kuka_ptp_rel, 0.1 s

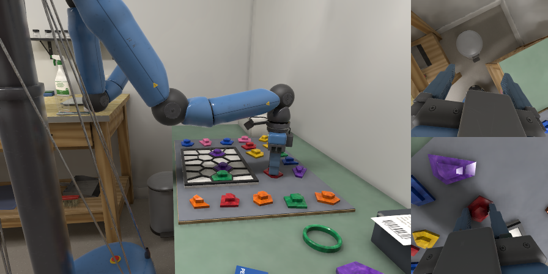R joints 9 24 76 0 -100 27, 572 -292 32, 0 0 -100, -59 -81 0, 39. L joints 40 -5 137 0 -106 -3, 357 448 177, 33 28 -90, 61 -79 -2, 94. Torso joints 694. Base. Camera 75 -895 377, 38 87 -31, 92 -40 1

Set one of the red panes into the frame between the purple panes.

R: PTP_REL {A1 -0.01, A2 0.04, A3 0.05, A4 -0.01, A5 -0.10, A6 0.01}
R: GRIP(0.0)
